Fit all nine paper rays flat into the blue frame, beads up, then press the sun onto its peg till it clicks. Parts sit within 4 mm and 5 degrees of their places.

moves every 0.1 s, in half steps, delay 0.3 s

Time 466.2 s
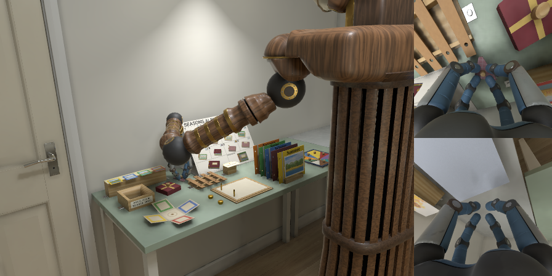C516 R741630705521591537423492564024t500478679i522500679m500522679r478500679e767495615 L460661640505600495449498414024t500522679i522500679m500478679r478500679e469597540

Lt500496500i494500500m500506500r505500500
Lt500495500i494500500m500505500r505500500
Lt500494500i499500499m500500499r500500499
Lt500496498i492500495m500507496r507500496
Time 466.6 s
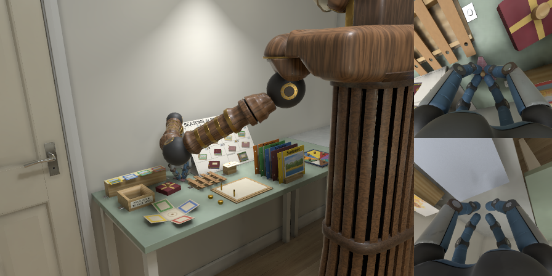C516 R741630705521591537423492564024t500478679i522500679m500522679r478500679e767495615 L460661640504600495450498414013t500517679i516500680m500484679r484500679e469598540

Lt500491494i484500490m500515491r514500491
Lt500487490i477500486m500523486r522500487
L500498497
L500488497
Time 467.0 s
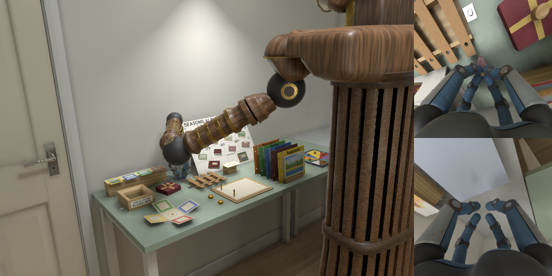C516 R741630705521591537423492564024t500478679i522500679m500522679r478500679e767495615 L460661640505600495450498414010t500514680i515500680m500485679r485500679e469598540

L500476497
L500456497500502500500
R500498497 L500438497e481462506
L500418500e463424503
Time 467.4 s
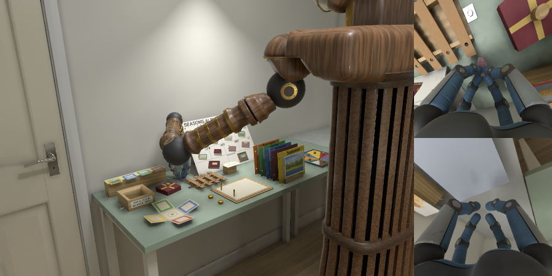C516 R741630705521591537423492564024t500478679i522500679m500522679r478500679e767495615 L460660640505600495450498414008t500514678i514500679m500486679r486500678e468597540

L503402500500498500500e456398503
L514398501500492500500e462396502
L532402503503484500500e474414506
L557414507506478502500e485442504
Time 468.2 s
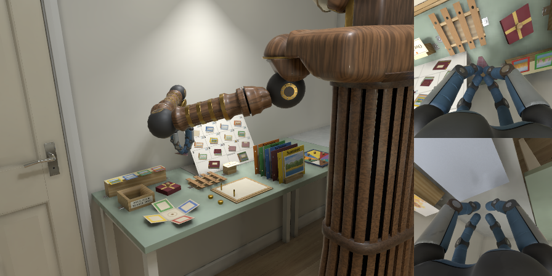C516 R741630705521591537423492564024t500478679i522500679m500522679r478500679e767495615 L471622642500600500464500407008t500514678i514500679m500486679r486500678e457566540

L589446513524470505500
L592454513526472504500e505504524
L595464512526472502500e506506529
L599476513527472497500e512518538
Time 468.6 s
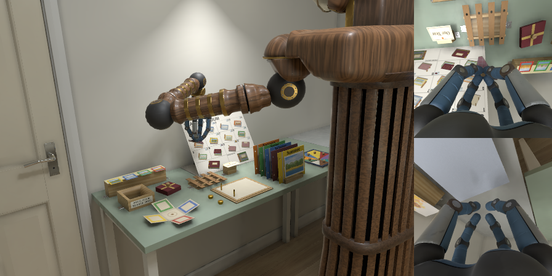C516 R741630705521591537423492564024t500478679i522500679m500522679r478500679e767495615 L491609646492599515486514402008t500514678i514500679m500486679r486500678e457563542

L603488515525472493500e514528545
L603496515523474489500
L603500515519474487500
L601500517515474483500e527524569
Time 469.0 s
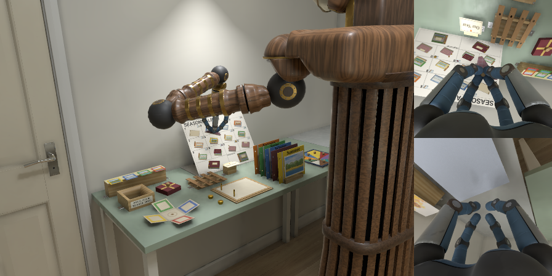C516 R741630705521591537423492564024t500478679i522500679m500522679r478500679e767495615 L511604650487595530505531405008t500514678i514500679m500486679r486500678e459566551

L601500517510476480500e523486571
L601500514505476479500e526488573
L601498514504476478500e540514578
L601500517505476476500e549532575
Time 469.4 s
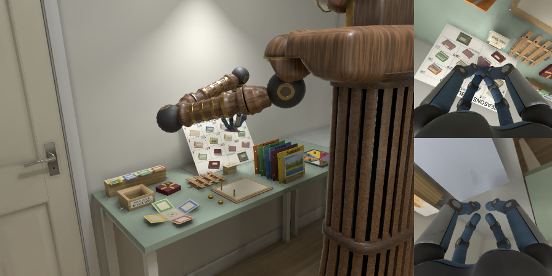C516 R741630705521591537423493564024t500478679i522500679m500522679r478500679e767495615 L534604654490591540528541413008t500514678i514500679m500486679r486500678e464569566

L600500518504476478500e545504574
L601498517501476478500e544484576
L603498515501476478500e552498575
L601498517498476479500e562514575
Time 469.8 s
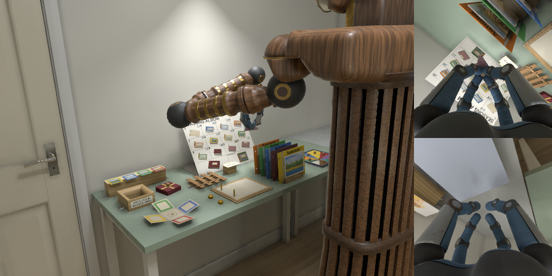C516 R741630705521591537423493564024t500478679i522500679m500522679r478500679e767494615 L557604659497591541551537422008t500514678i514500679m500486679r486500678e474571584

L600500518494476478500e570518573
L600502518488476479500e570492573
L599508517483474483500e573478573
L596522518482474487500e582496567
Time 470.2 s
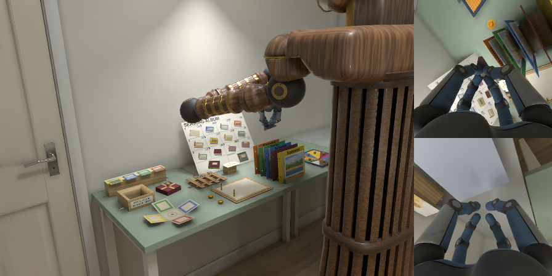C516 R741630705521591537423493564024t500478679i522500679m500522679r478500679e767494615 L581604663504592539570526433008t500514678i514500679m500486679r486500678e488572601

L593538515481474489500e585518557
L585554515480472490500e583530545
L578564515482472494500e583532538
L575568512482472497500
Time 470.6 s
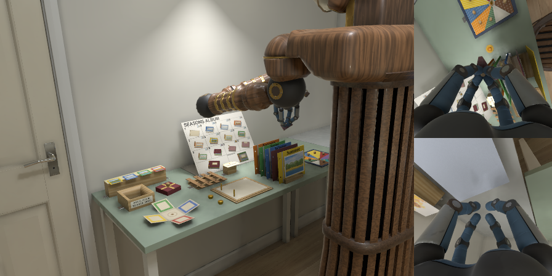C516 R741630705521591537423493564024t500478679i522500679m500522679r478500679e767494615 L603608667507596528584509447008t500514678i514500679m500486679r486500678e506570616

L575570512483472500500
L574572514487472501500
L572572513492472501500e583528518
L567576509494472501500i478498487m501520488r520498488e575528512
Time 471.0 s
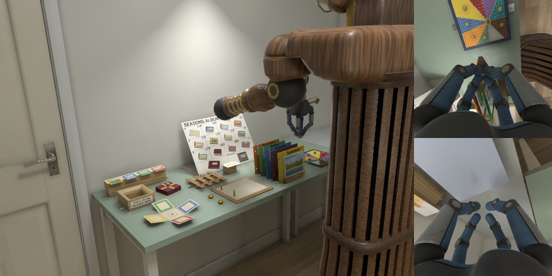C516 R741630705522591537423493564024t500478679i522500679m500522679r478500679e767494615 L621623671506599513594499467008t500514678i514500679m500486679r486500678e526578624

L557576509497476500500e564532504
L534574505501484498500e543544492
L512566501e520548482
L501550498501498498500e506534485
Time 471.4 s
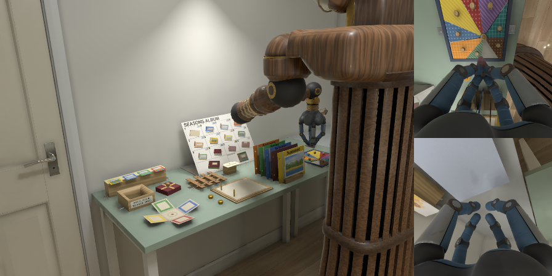C516 R741630705521591537423492564024t500478679i522500679m500522679r478500679e767494615 L638640674502600506599499488008t500514678i514500679m500486679r486500678e543584627

L497532498
L498514499503500500500
hold
L500498497
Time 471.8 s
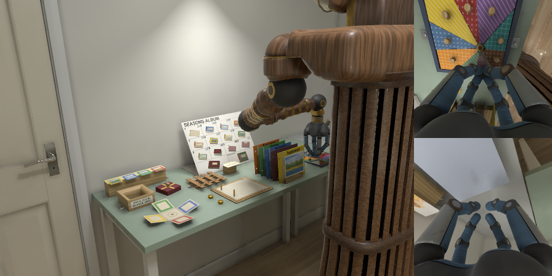C516 R741630705521591537423492564024t500478679i522500679m500522679r478500679e767494615 L641653674502600506600498494008t500514678i514500679m500486679r486500678e546592624

hold
hold
hold
hold
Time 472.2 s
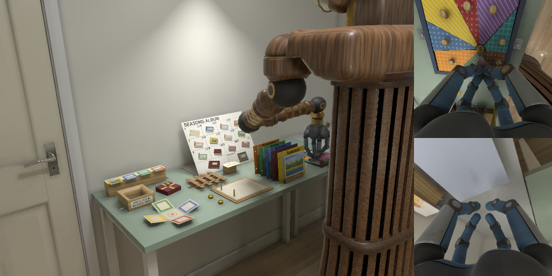C516 R741630705521591537423492564024t500478679i522500679m500522679r478500679e767494615 L641654674502600507600498494008t500514678i514500679m500486679r486500678e546592624

L500504497494502505500
L501510498489504509500
L502512501490502507500
L500512500495500504500
L498512499499500502500
L498508496
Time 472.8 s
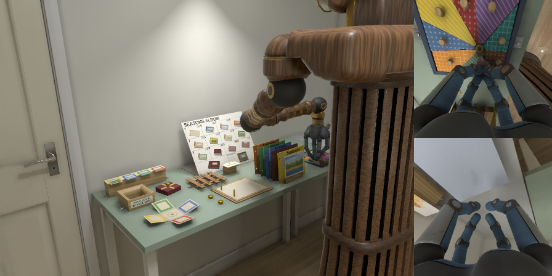C516 R741630705521591537423492564024t500478679i522500679m500522679r478500679e767494615 L641656674498600501600502492008t500514678i514500679m500486679r486500678e550591625

L500504497
L500502500
L502500501
L503498502
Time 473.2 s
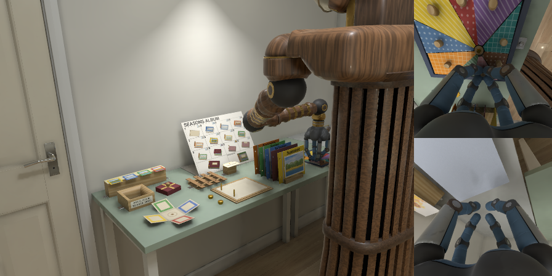C516 R741630705521591537423492564024t500478679i522500679m500522679r478500679e767494615 L641659674497600499600503492008t500514678i514500679m500486679r486500678e551592625

L503498500501500498500
L501500496505500496500
L498500496509500494500
L498502496509500491500
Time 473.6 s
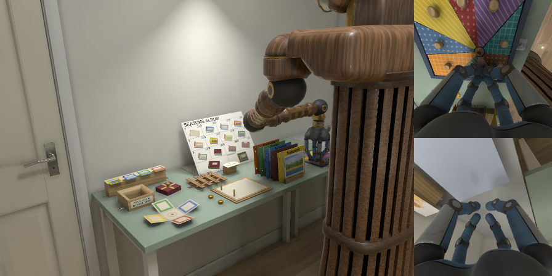C516 R741630705521591537423492564024t500478679i522500679m500522679r478500679e767494615 L642659675497600499600503492008t500514678i514500679m500486679r486500678e552592625

L498500496506500495500
L498498496504500498500
L498500496
L498500496
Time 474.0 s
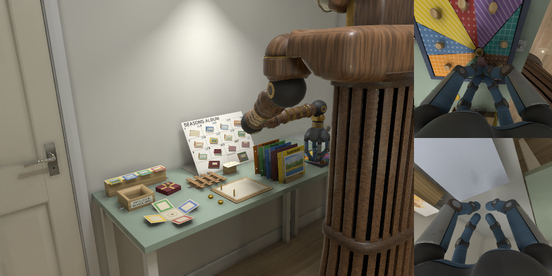C516 R741630705521591537423492564024t500478679i522500679m500522679r478500679e767494615 L641660675501600505600499492008t500514678i514500679m500486679r486500678e548594623

hold
hold
L498500496
hold
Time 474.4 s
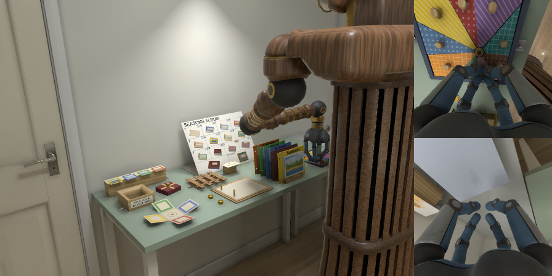C516 R741630705521591537423492564024t500478679i522500679m500522679r478500679e767494615 L641660675502600506600499492008t500514678i514500679m500486679r486500678e547595623

L500500497
Lt499488493m500521487
hold
hold
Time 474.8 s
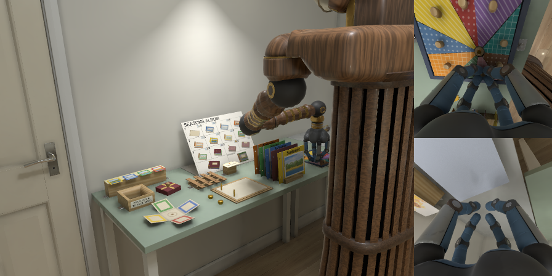C516 R741630705521591537423492564024t500478679i522500679m500522679r478500679e767494615 L641660675502600506600499492008t500514678i514500679m500486679r486500678e547595623

hold
Lt500494497i488499494m500511495r511499495
L498498499t500500499i499500500m500501500r501500500
Lt500501500i501500500m500499500r499500500
Lt500501499i501500499m500498499r498500499
L500498497t500502500i502500499m500498499r498500499
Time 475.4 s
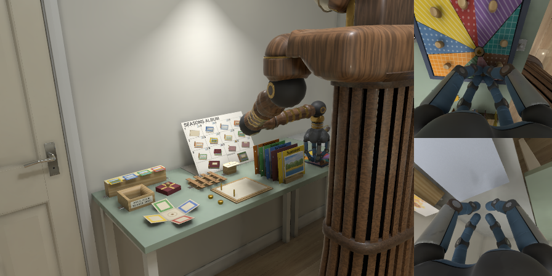C516 R741630705521591537423492564024t500478679i522500679m500522679r478500679e767494615 L641660675502600506600499492010t500515679i514500680m500485679r485500679e547595623

Lt500502500i502500500m500497500r497500500e500494503
Lt500506500i507500499m500494500r494500500
Lt500504500m500495500r495500500
Li504500500
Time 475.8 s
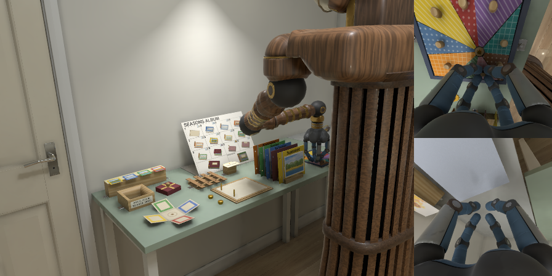C516 R741630705521591537423492564024t500478679i522500679m500522679r478500679e767494615 L641660675502600506600499492014t500517678i516500679m500483679r483500678e547594623

Lt500501501
L498496499
L498488499
L497478498
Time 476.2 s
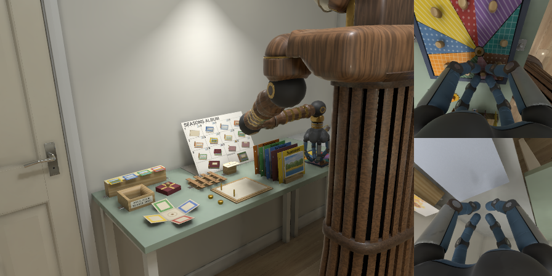C516 R741630705521591537423492564024t500478679i522500679m500522679r478500679e767494615 L641660675502600506600499492023t500521678i522500679m500478679r478500678e547594623

L488462496
L474446498498502499500e481476509
L457436501497504500500e468470507
L442432502e460470503
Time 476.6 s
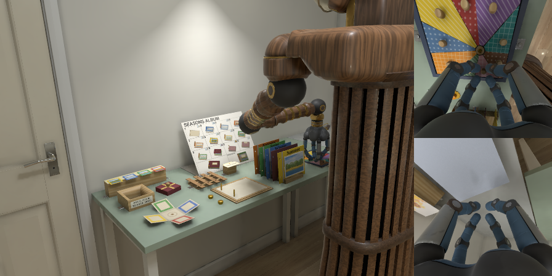C516 R741630705521591537423492564024t500478679i522500679m500522679r478500679e767494615 L639653675502600506600498492024t500522679i522500679m500478679r478500678e545593624

L436432500496502502500e459470502
L434432499496502502500e457470501
L433432501496504502500e457470498
L433432501496504502500e457464498
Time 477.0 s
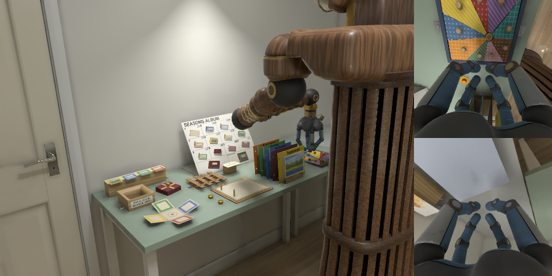C516 R741630705521591537423492564024t500478679i522500679m500522679r478500679e767494615 L628640675502600504599499490024t500522679i522500679m500478679r478500678e536586624

L434434502496502502500e450436504
L437438501496502502500e446414506
L446444500496502502500e452418502
L457454498497502500500e468446499
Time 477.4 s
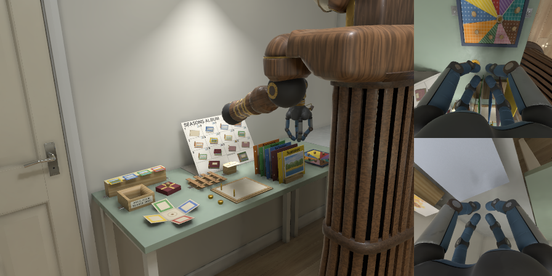C516 R741630705521591537423492564024t500478679i522500679m500522679r478500679e767494615 L613626676501600503599499488024t500522679i522500679m500478679r478500678e524577624

L468468499497502500500e480466498
L478478499e490472500
L488488499e494480501
Le503496502
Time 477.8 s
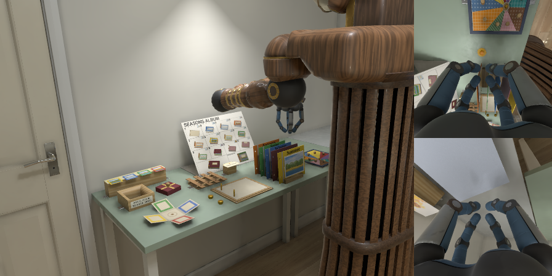C516 R741630705521591537423492564024t500478679i522500679m500522679r478500679e767494615 L604616676500600501599500486024t500522679i522500679m500478679r478500678e515564623

hold
hold
hold
L501516498495500504500t500502500i502500500m500499501r499500501
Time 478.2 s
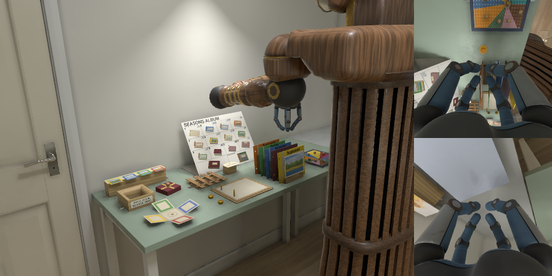C516 R741630705521591537423492564024t500478679i522500679m500522679r478500679e767494615 L602614676500600500599500486024t500522679i522500679m500478679r478500678e514561623

L504536501490500510500e533500516
L508558503485500517500m500499500e547478527
L509576504481500519500e562486530
L506588505485500517500e561518522
L503596502490500510500e545536510
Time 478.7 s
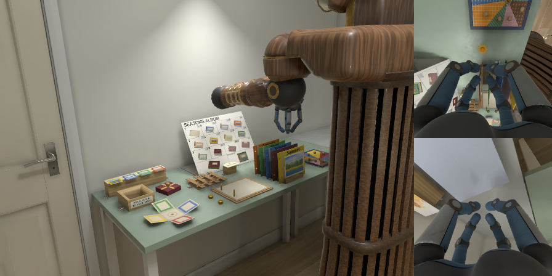C516 R741630705522591537423493564024t500478679i522500679m500522679r478500679e767494615 L603620677495600495599504486027t500523679i523500679m500477679r477500679e520560626

L500596497496500505500e529544501
L498592496e518548496
L498580496e514542495
L500566497e512536494
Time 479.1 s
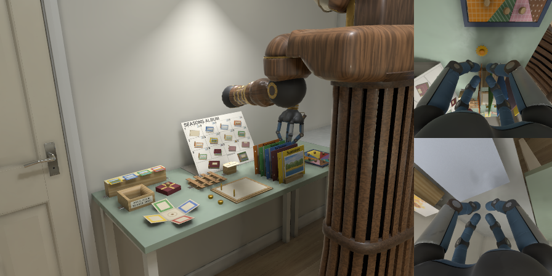C516 R741630705521591536423492564024t500478679i522500679m500522679r478500679e767494615 L604641678484597483598513485027t500524679i524500679m500477679r477500679e530566629

L501546498e511524495
L500528497
L500512497
hold
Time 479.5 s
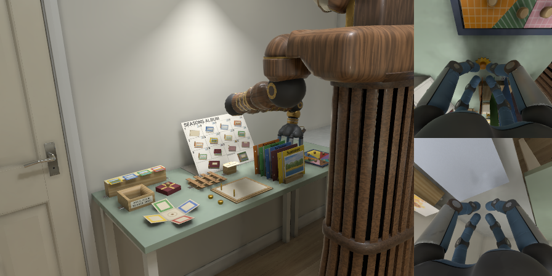C516 R741630705521591537423492564024t500478679i522500679m500522679r478500679e767494615 L604659678484597484598514485027t500524679i524500679m500477679r477500679e532574628

hold
hold
hold
Lt500494500i494500500m500505500r506500500
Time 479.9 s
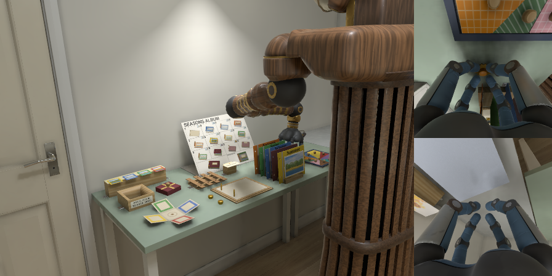C516 R741630705521591537423492564024t500478679i522500679m500522679r478500679e767494615 L604661678484597484598514485027t500524679i524500679m500477679r477500679e532575627

L500500497500498500500
Lt500494500i494500500m500505500r506500500
Lt500494500i499500499m500505500r502500499
Lt500498499i496500498m500501499r504500498
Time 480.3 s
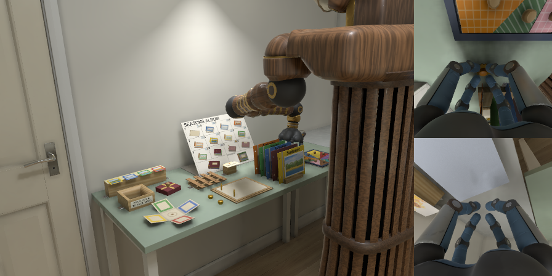C516 R741630705521591537423492564024t500478679i522500679m500522679r478500679e767494615 L604661678484597484598514486019t500519680i521500680m500481679r480500680e532575627

L497502498t500495496i491500495m500506496r509500495
Lt500491494i485500493m500512493r515501493
Lt500488493i481500490m500515491r518501490
Lm500514493
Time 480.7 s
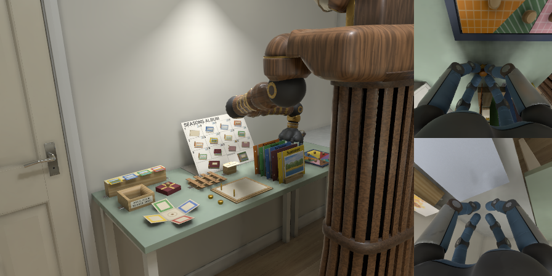C516 R741630705521591537423492564024t500478679i522500679m500522679r478500679e767494615 L604661678484597484598514486017t500518679i521500680m500482679r481499680e532575627

L501502498t500495497i483500491m499507497r514501493
L508506506500502500500t500497498i493500496m499508496
L515506513t500497498i493501496m500509495r511501494
L518506516t500496498i492501496m501510494r512500493
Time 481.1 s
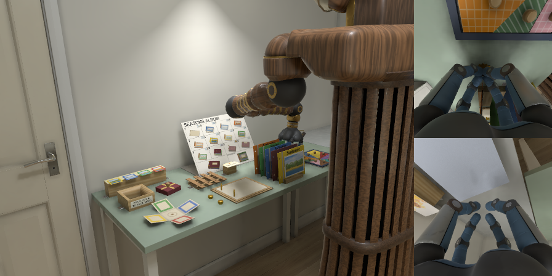C516 R741630705521591537423492564024t500478679i522500679m500522679r478500679e767494615 L604660678484597484598514486005t500511675i511499675m500486676r486499677e532575627

L519506514
L513508507
hold
hold
